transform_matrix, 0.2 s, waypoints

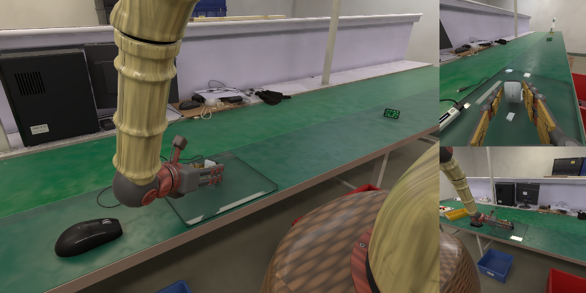R 592 -71 791, 45 -81 -37, -87 -49 -1, 47. Camera 16 247 1181, 77 -47 -44, -53 -85 -1
matrix: 0.173 -0.874 0.454 0.592 -0.333 -0.486 -0.808 -0.071 0.927 -0.011 -0.375 0.791; gripper: 0.047

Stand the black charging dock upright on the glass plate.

matrix: 0.175 -0.874 0.453 0.592 -0.344 -0.485 -0.804 -0.071 0.922 -0.015 -0.386 0.792; gripper: 0.062
